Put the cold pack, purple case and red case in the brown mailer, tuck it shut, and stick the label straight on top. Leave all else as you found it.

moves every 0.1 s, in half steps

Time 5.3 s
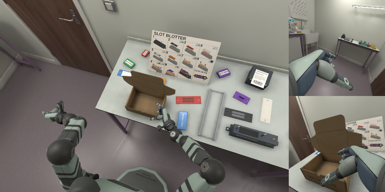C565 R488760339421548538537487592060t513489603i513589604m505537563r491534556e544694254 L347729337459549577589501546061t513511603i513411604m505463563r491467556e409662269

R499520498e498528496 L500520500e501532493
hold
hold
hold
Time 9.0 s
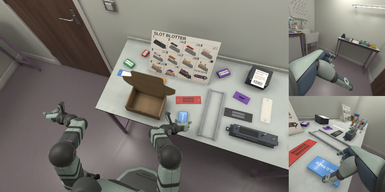C565 R531780329510583555598500482052t513496604i513584606m505537563r492534556e505690268 L347730337459549577589501546061t513511603i513411604m505463563r491467556e409666267

R501546520t500503500
R500536513t500506500i500496500
R502528508t500509500i500493500
R504514503t500511500i500490500
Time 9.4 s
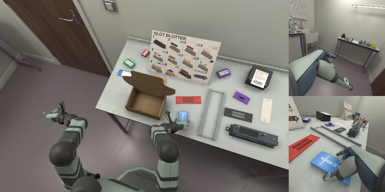C565 R531789333510583555598500482044t513501604i513580606m505537563r492534556e504697273 L347730338459549577589501546061t513511603i513411604m505463563r491467556e409666267

R502504499t500507500i500490499
Rt500506500i500490499
R501498497500502500500t500501500i500501500
Rt500508500i500496500m500500499r500500499
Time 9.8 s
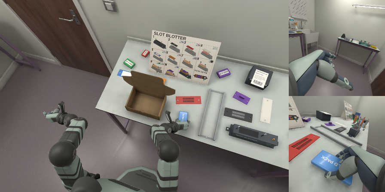C565 R531789333511583555598500481035t513506604i513572605m505537563r492534556e504698273 L347730337459549577589501546061t513511603i513411604m505463563r491467556e409666267

Rt501517499i501488500m500500497r500500497
Rt501522497i501479498
Rt501520497m500500497
R500498496t501521497i502478497m500500497r500500498
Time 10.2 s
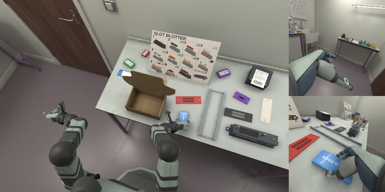C565 R531789333511583555598500481032t513509604i512572605m505537559r492534553e504698273 L347730338459549577589501546061t513511603i513411604m505463563r491467556e409666267

Rr500500498
Rm500500497r500500498
R501498497r500500498
hold
Rm500500498r500500498
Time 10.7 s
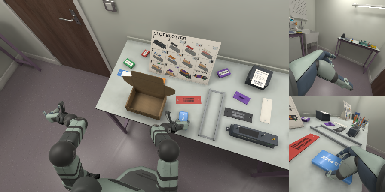C565 R531789333511583555598500481032t513509605i513572605m505537556r492534550e504698273 L347730338459549577589501546061t513511603i513411604m505463563r491467556e409666267

R501484497
R501460497m500500498r500500498
R496444500500494500500
R487438505500486500500
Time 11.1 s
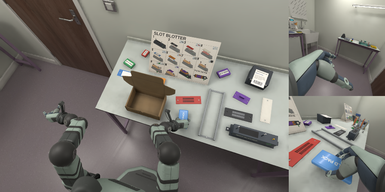C565 R530780333509583555599500484032t513509605i513572605m505537554r492534548e504693270 L347730338459549577589501546061t513511603i513411604m505463563r491467556e409666267

R474444511500478500500t502521497m500501499r499501499
R464456518500470500500
R459466521500466500500
R457468522501466502500
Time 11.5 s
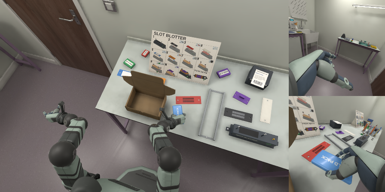C565 R522772337496583555600500507033t513509605i513572605m505538553r491535547e504685264 L347730338459549577589501546061t513511603i513411604m505463563r491467556e409666267

R457468522501464502500i501479497r500501499
R457468522502464499500
R457468522502464499500
R455470523500464500500
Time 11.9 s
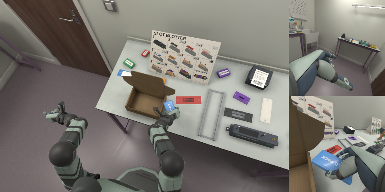C565 R512765343482583553594499534033t513509605i513572605m505538553r491536547e506681260 L347730337459549577589501546061t513511603i513411604m505463563r491467556e409666267

R458474524501464502500
R458480524501464502500
R456486525500466500500
R454490524500464500500
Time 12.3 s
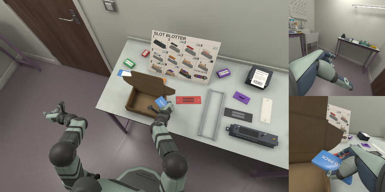C565 R501761349468583545582500558033t513509605i513572605m505538553r491536547e509680258 L347730337459549577589501546061t513511603i513411604m505463563r491467556e409666267

R454498524501464502500
R453504526501464502500
R451508527500464500500
R453510526500466500500
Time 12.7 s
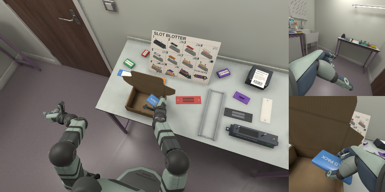C565 R490763355457583535563500578033t513509605i513572605m505538553r491536547e511684261 L347730338459549577589501546061t513511603i513411604m505463563r491467556e409666267

R450510525501464502500
R450510525501464502500
R454510524503466501500
R455510523502470499500
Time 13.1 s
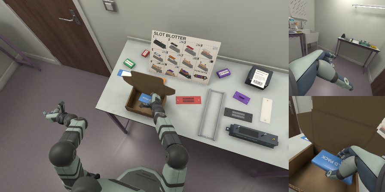C565 R479766361449583523540500592033t513509605i513572605m505538553r491536547e512690267 L347730338459549577589501546061t513511603i513411604m505463563r491467556e409666267

R470506515500478500500
R487500505
hold
hold
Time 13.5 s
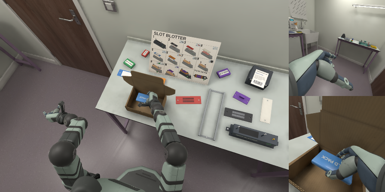C565 R476766362448583519533500594033t513509605i513572605m505538553r491536547e511693269 L347730338459549577589501546061t513511603i513411604m505463563r491467556e409666267

hold
R500528500
R497560504
R497578504
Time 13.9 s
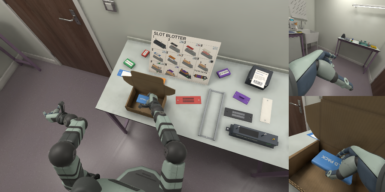C565 R476775363448583519533500594033t513509605i513572605m505538553r491536547e511697272 L347730337459549577589501546061t513511603i513411604m505463563r491467556e409666267

R500578500t501516498i501484499
R503560496t500505500i500495500
R502540495t500499500i500501500
R500520496
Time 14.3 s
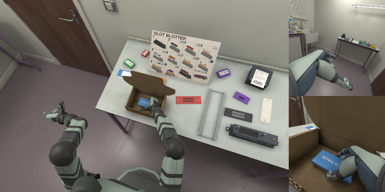C565 R476787363448583519534500594035t513508605i512573605m505538553r491536547e511705276 L347731338459549577589501546061t513511603i513411604m505463563r491467556e409666267

Rt500499500i500501500
hold
Rt500497500i500503500
Rt500493500i500506500m500499503r500499502
Rt500491500i500507500m500500505r500499504
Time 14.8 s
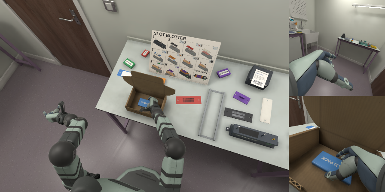C565 R476788363448583519534500594040t512505605i512577605m505538553r491536547e511706276 L347730338459549577589501546061t513511603i513411604m505463563r491467556e409666267

Rt500493500i500504500m500500505r500500505
Rm500500505r500499505
R501482497m500499504r500499504
R501452497m500499504r500499504
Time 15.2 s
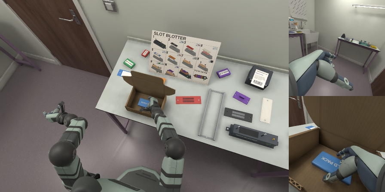C565 R476786363448583519534500594049t512497605i512581605m505537560r491534553e511705276 L347731338459549577589501546061t513511603i513411604m505463563r491467556e409666267

R505426493t500496500i500504500
R513414486501502502500t500493499i500507499
R535426471502508504500t500493498i500507498
R560452451504516503500
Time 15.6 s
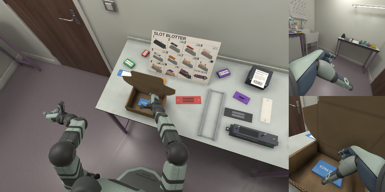C565 R479770360447582521536500593057t512492604i512587604m505536562r491534555e514693269 L347731337459549577589501546061t513511603i513411604m505463563r491467556e409666267

R580474441505520504500
R589486441505522504500
R594492452505522504500t500499500
R598500468503522505500
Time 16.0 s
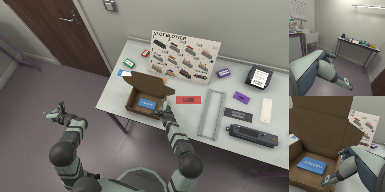C565 R498766349449580533551498586058t512490603i512585605m505536562r491534555e525686257 L347730337459548577589501546061t513511603i513411604m505463563r491467556e409666267

R600506485504522507500
R601512500505522504500
R598516508505522504500
R598516513505522504500
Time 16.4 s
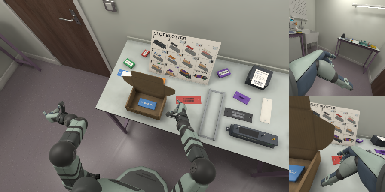C565 R521768348452576543565498576059t512489603i512585605m505536562r491534555e535689253 L347730337459549577589501546061t513511603i513411604m505463563r491467556e409666267

R598516513505520504500
R600516512505522504500
R600514512505522504500
R598516513505522504500
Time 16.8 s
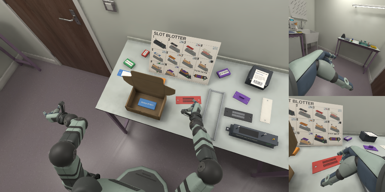C565 R543772352457573553577498564059t512489603i512585605m505536562r491534555e542696253 L347730337459548577589501546061t513511603i513411604m505463563r491467556e409666267

R596516512505520504500
R598516513505522504500
R594516513505522504500
R584514511505518504500
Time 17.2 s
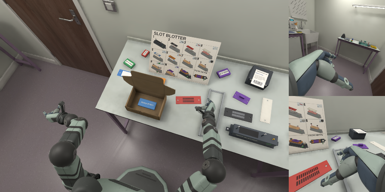C565 R565776355464570562586500551059t512489603i512586605m505536562r491534555e547705255 L347730337459548577589501546061t513511603i513411604m505463563r491467556e409666267

R562508507504514503500
R528502502
hold
hold
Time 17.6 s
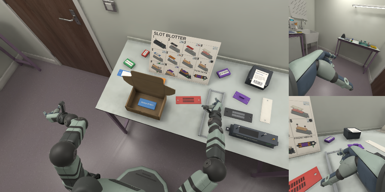C565 R574777356466568565589500546059t512489603i512586605m505536562r491534555e549709255 L347730337459548577589501546061t513511603i513411604m505463563r491467556e409666267

hold
hold
hold
R496498500
hold
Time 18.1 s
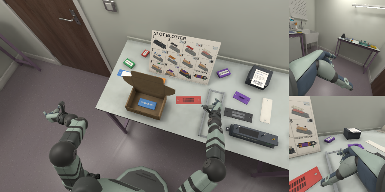C565 R574777356467568565589500546059t512489603i512586605m505536562r491534555e549709255 L347730337459548577589501546061t513511603i513411604m505463563r491467556e409666267

hold
hold
hold
B504501499
B512502497
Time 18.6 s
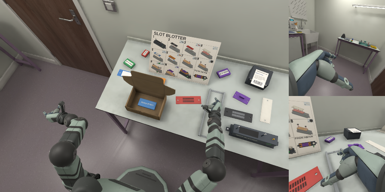C565 R573777357467568565589500546059t512489603i512586605m505536562r491534555e549709256 L348730338459548577589501546061t513511603i513411604m505463563r491467556e409666268

B521503494
B528504491
B535505489
B541506487
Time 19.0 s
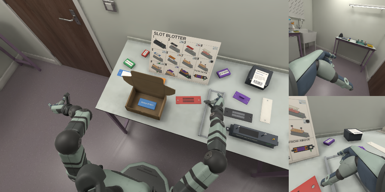C565 R579777365468568566590500544059t512489603i512587605m505536562r491534555e552709265 L353730352461549578590502544061t513511603i513411604m505463563r491467556e413666281

B546506486
B550507485
B551507485
B553508484
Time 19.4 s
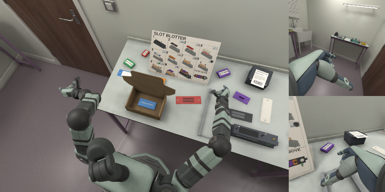C565 R591777380471568567592500539060t512489603i512587604m505536562r491534555e559709281 L364730377465548580592501540061t513511603i513411604m505463563r491467556e420666303

B552507484
B550507484
B547507485
B543506487
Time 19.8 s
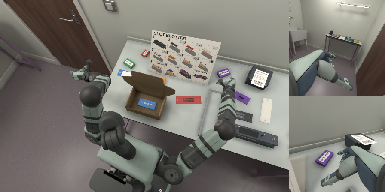C565 R602777393474568568594500535060t512489603i512587604m505536562r491534555e567708297 L375730400468549581593502536061t513511603i513411604m505463563r491467556e429666326

B537505489
B530504491
R497496495 B524504493
B516503495
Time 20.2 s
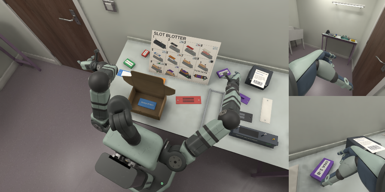C565 R612777404476568569595500532060t512489603i512587604m505536562r491534555e572708307 L385730419471549582595502533061t513511603i513411604m505463563r491467556e435666340

B507501497
hold
hold
hold
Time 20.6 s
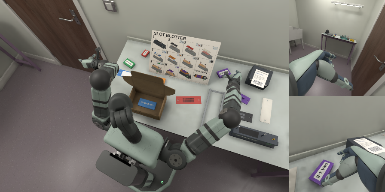C565 R613777404477568569595500532060t512489603i512587604m505536562r491534555e573708309 L386730420471548583595501532061t513511603i513411604m505463563r491467556e436666341

hold
hold
hold
hold
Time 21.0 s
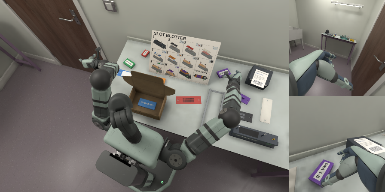C565 R613778405477569569595500532060t512489603i512587604m505536562r491534555e573709309 L387730421471549583595502532061t513511603i513411604m505463563r491467556e437666342

hold
hold
hold
hold
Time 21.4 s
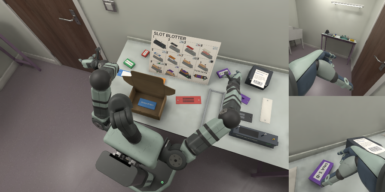C565 R613777405477568569595500532060t512489603i512587604m505536562r491534555e573709309 L386730421471548583595501532061t513511603i513411604m505463563r491467556e436666342

hold
hold
hold
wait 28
R488516508 L523516518498512501500t500499500i500501500
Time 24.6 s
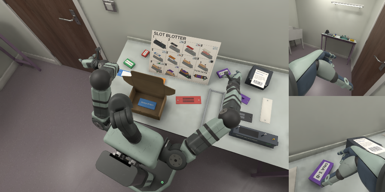C565 R613777405477568569595500532060t512489603i512587604m505536562r491534555e573709309 L387730421471548583595501532061t513511603i513411604m505463563r491467556e436666342

R481536516 L547532539496524500500t500496501i500504501
R481540521 L560542552496528500500t500493501i500507501
R484536517t500507502i500498501 L564544555496530500500t500492501i500509501
R488528515t500510501i500495501 L566546554496532500500t500493501
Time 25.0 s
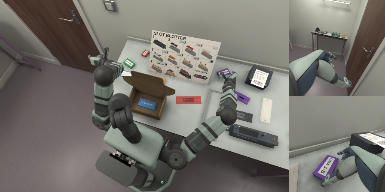C565 R610784409477568569595500532060t512489603i512587604m505536562r491534555e572714314 L398738430485551585599503515053t513506604i513417605m505463563r491467556e439669349

R492522511t500509501 L565544552496532500500t500495500i500506500
R495512503t500502500i500495500 L565542552494532501500i500501500
Rt499505501i500494501 L566542554494532501500t500495501i500506501m500500499r500500499
Rt499513502i500486503m500500498r500500498 L564544555496532500500t500499500i500501500r500499500
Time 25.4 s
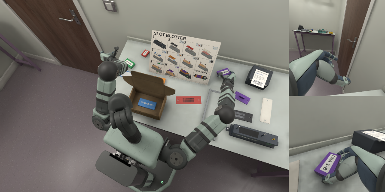C565 R608788411477568569595500532053t513495604i513585605m505536562r491534555e571717316 L413748442505555584600504491044t513499605i513423605m505463563r491467556e442674358

Rt500523502i501479503m500500497 L564544555496532500500t500497500i500504500
Rt500523502i501478503r500500498 L564544555496532500500t500492500i500508500m500500499r500500499
Rt500524501i501477502m500500497r500500498 L566544554496532500500t500485500i500515500m500500497r500500497
Rt500523501m500500497r500500498 L571544547494532501500t499502500i499496500m500500501r501500500
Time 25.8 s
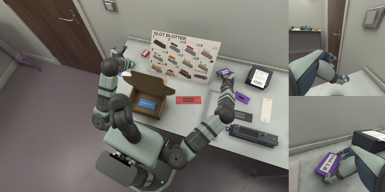C565 R608788411477568569595500532051t513496605i513584606m505537559r491534553e571717316 L431759456527558577593503464031t513492605i513432606m505463561r491466554e442681367

Rr500500498 L573542537494534501500r500500501
Rm500500497r500500498 L579542523496534500500t500509499r500500502
L583540509496534500500i500496499
Rm500500498r500501498 L584538498496532500500
